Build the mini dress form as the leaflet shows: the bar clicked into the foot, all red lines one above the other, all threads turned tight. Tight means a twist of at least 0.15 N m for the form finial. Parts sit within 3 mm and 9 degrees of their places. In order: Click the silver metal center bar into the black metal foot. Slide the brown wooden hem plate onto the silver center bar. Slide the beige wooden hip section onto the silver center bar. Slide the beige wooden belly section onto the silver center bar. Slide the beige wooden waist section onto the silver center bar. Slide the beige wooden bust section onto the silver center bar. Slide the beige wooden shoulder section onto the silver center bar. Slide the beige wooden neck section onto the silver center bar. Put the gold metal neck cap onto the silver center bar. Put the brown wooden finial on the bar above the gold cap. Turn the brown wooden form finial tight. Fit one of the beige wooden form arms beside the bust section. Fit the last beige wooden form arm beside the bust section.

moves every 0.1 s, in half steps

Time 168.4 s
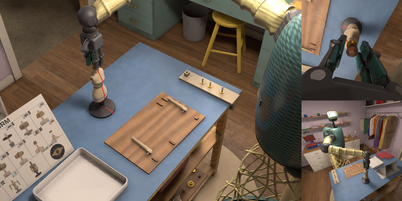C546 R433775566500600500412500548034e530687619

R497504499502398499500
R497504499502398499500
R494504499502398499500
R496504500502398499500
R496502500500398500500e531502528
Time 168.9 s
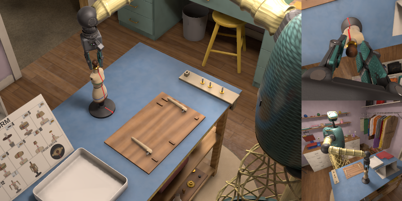C546 R433775566500600500411500455034e530689619

R496502500500398500500
R496504500502398499500
R496504500502396499500
R497504499500404500500
R497504499500440500500
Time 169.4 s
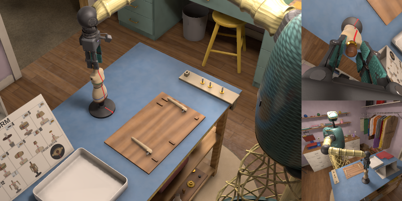C546 R433775566500600500484500401034e531692620

hold
R496504500
R496504500500500500500
hold
hold
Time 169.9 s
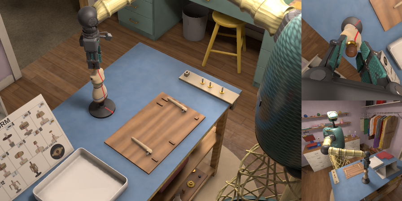C546 R433775566500600500493500400034e531692620

R496502500500500500482
hold
hold
hold
R496504498502504499500
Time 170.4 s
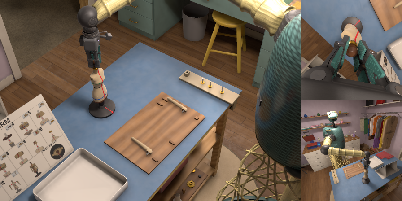C546 R433775566500600500493500400021e531692620

R496506498500516500493
R497510499499534498504
R497510499499564498500
R497510499499590498500
R496510498497602499500e527484521
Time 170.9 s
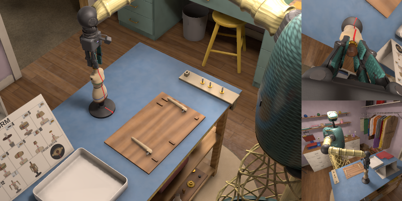C546 R433775566500600501450500413021e530691619

R497510499498604501500e528486523
R497510499498604501500
R497510499497604499500
R497508499497604499500
R497508499497604499500
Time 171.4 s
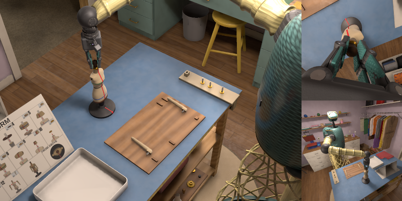C546 R433775566500600500400500492021e530689619

R497508499499604498500
R497508499500604500500
R497508499500604500500e530480522
R497508499497604499500
R497508499497604499500
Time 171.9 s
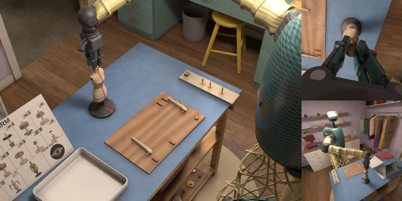C546 R433775566500600500436500577021e530687618

R497508499500604500500
R496508498500602500500
R497508499499604498500
R497508499497604499500
R497508499498604501500
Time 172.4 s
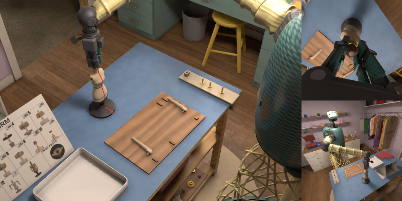C546 R433775566500600500527500596021e529683617

R497508499498604501500e528474518
R497508499497604499500e528474518
R496508498497604499500e527472516
R496506498500602500500e525468513
R497506499500602500500
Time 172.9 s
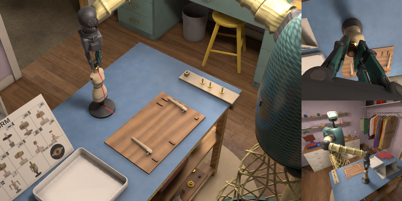C546 R433775566500600500594500533021e529679615

R496506498498604501500
R496506498498604501500
R497506499498604501500
R497506499497604499500
R496506498497596499500
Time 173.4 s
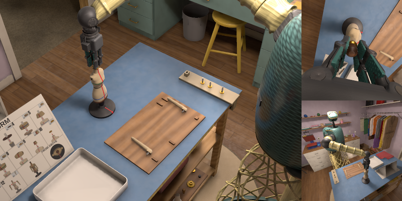C546 R433776566500600500580500441021e528674612

R496506498500560500500
hold
hold
R497506499500500500500
R497506499500500500513
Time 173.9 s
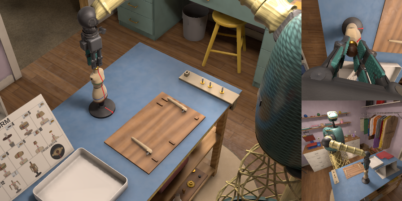C546 R433776566500600500562501421021e527672611

hold
hold
hold
R494502501500498500500
R496500500500484500500
R496500500500464500500
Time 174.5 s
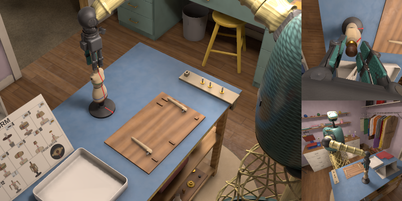C546 R433776566499600500566501424034e528673612

R496500500502436499500
R496502500502410499500
R496504500502400499500
R496504500502398499500
R497504499502398499500
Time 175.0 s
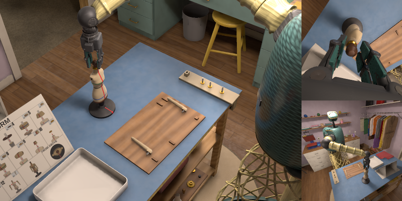C546 R433775566500600500600500494034e528676614

R496504500500398500500e535504535
R496504500500398500500
R497504502502396499500
R496502500502396499500
R494502499502398499500
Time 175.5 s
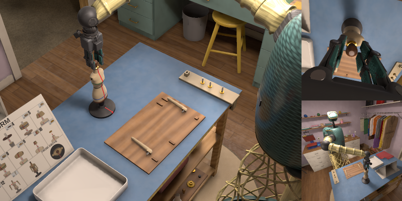C546 R433775566500600500562500579034e529681616

R496504498500398500500
R497506499500398500500
R497506502502398499500e532502529
R497502502502398499500
R496502500502398499500
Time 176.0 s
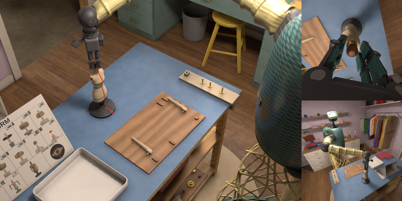C546 R433775566500600500471500596034e530685618

R497504499502396499500
R497504499502396499500
R496504500500398500500
R494502499500398500500
R496504500502398499500
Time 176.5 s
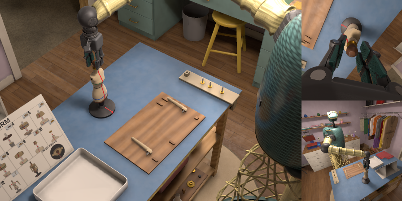C546 R433775566500600500405500530034e530687619

R496504500502398499500e531502528
R496504500502396499500
R496504500502396499500
R497504499500398500500
R497504499500398500500
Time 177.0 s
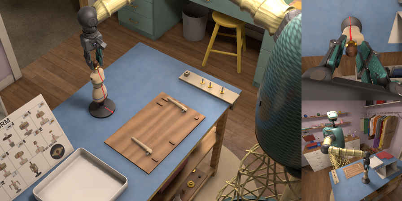C546 R433775566500600500421500439034e531690620

R497504499502398499500
R496504500502398499500
R496504500502404499500
R496502500502440499500
R496502500500478500500
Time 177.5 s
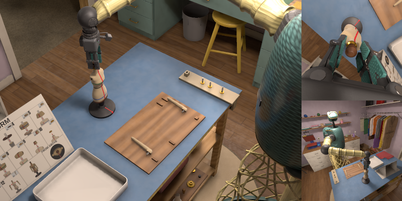C546 R433775566500600500492500400034e531692620

hold
hold
R497504499502502499482
hold
R496502500500500500500
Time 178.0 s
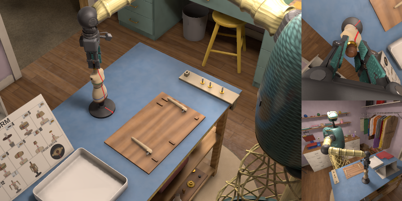C546 R433775566500600501493501400022e531692620

hold
R496504498500502500500
R496506498500516500493
R494510499500536500504e528492523
R496510500499566498500
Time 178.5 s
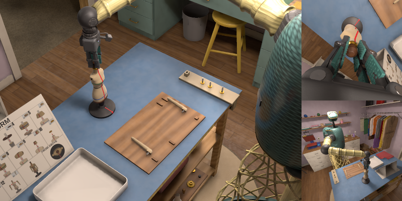C546 R433775566500600501481501402021e531692620

R497510499497590499500
R497510499498602501500
R497510499498604501500
R497510499497606499500
R497510499497606499500
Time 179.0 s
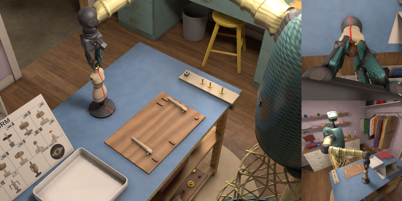C546 R433776566500600500411500455021e530690619

R497510499497606499500e527482521
R497510499499604498500e527484521
R497510499500606500500
R497510499500606500500
R497510499498606501500
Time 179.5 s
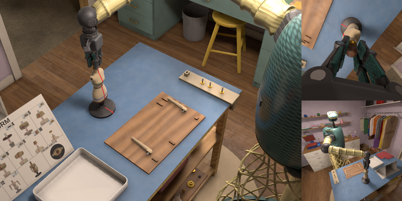C546 R433776566500600500412500548021e530688618

R497510499498604501500
R497508499497606499500
R497508499499606498500
R497508499499606498500
R496508498500606500500e528476518
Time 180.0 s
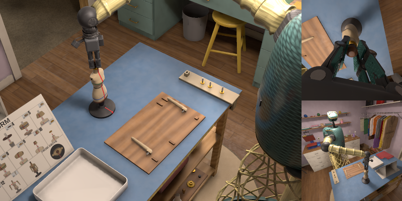C546 R433776566500600500490500599021e529684617

R497508499498606501500
R497508499498604501500
R497508499497604499500
R497508499499606498500
R496508498499606498500
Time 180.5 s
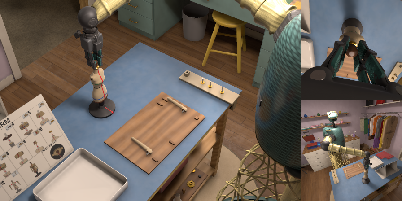C546 R433776566500600500576500565022e529681616

R496506498498602501500
R497506499498584501500
R497504499499562498500e528476518
R496504500499542498500
R496504500500526500500
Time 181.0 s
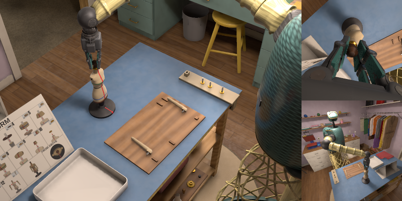C546 R433776566500600500600500503022e528678614

R497504499500518500500
R496504498500514500500
R496504498500514500500
R497504499500512500500
R497504499500508500500
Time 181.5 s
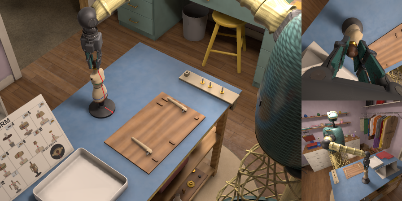C546 R433776566500600500599500490021e528677614

hold
hold
R497504499500502500519
hold
hold
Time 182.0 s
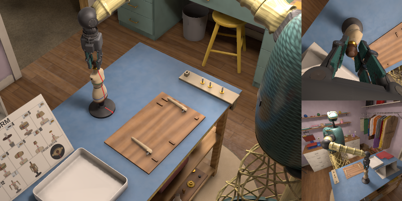C546 R433776566500600500599500488035e528677614

hold
R494500501
R496482500
R497460499500498500496
R502440499497488499500
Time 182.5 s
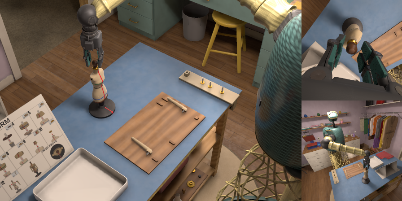C546 R433772566499600500599501488040e529675614

R511432498496478498500
R518442498494464499500
R527462498492454498500
R534486498491450496500
R538506497491448496500
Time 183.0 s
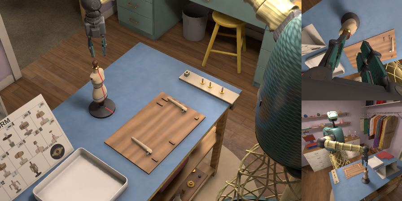C546 R440758565501600494597500523036e537672620

R542524495492446495500e556514548
R545532496491448494500
R546534498493448493500
R547538497493448493500
R547538497493448493500
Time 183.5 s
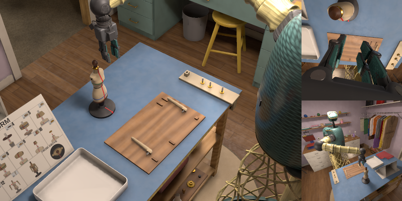C546 R453766565510599489575499567036e542678627

R548536494495448491500
R547536497496448490500
R547538497496450490500
R547538497495450489500
R547536497496448490500e531512523
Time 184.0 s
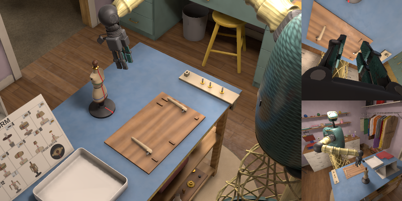C546 R467775564522597493535499594036e544683629

R547536497498448489500
R547536497500448488500
R547536497501448490500
R546536498501448490500
R547536497503448489500
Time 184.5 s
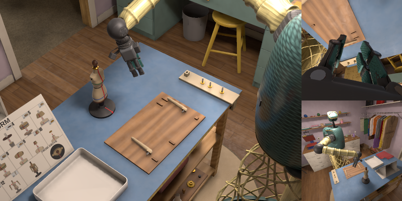C546 R481784563531595506485499599036e544686630

R546536498503448489500
R546538498504448491500
R546538498504448491500e516504511
R545540496506450491500
R543542497507450493500
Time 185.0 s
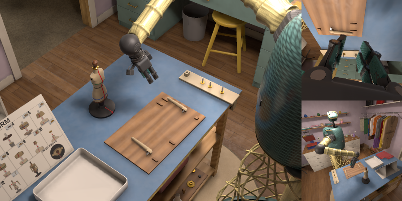C546 R494793563532592525441499580036e542688628

R541542498507448493500
R541542498507448493500
R540542496510448494500
R540544496510448494500e501504502
R538544497509448495500
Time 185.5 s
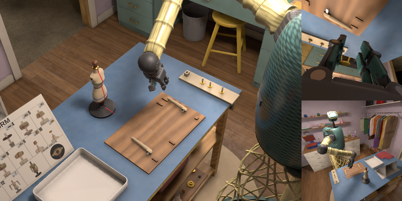C546 R506804563519587545409498542036e537690625

R538544497510448496500
R538544497510448496500
R540544496511450498500
R540544496509450499500e493510497
R538544497509448499500e492516495
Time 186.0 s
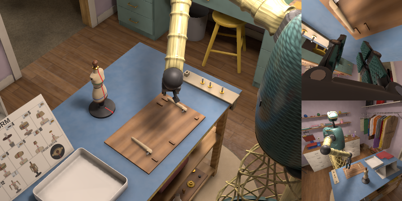C546 R517815562496583556400498495036e532693621

R538546497510448501500e486522490
R540546496511448503500
R537544496509448504500
R539544495508448502500
R536540494508454502500e481536484
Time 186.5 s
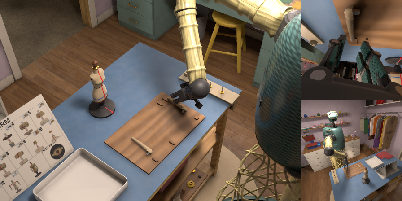C546 R528826562466577554415499448036e524700615

R532536494507460503500
R521528499506470501500
R513520499503480501500
R506510499503490501500
R502506499
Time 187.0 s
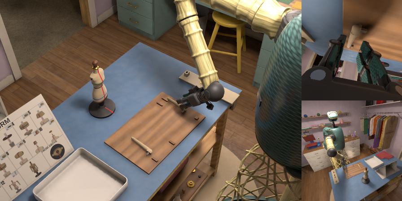C546 R534832561452574547430500429036e520706611

hold
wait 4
R498504501
hold
hold
hold
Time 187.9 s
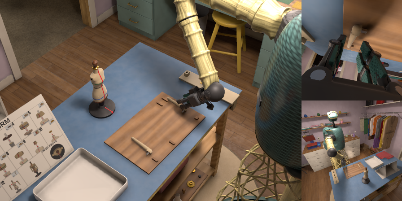C546 R534832561452574547430500429036e520706611

R490514511
R480524522
R474532530
R469534533499502498500
R471532530
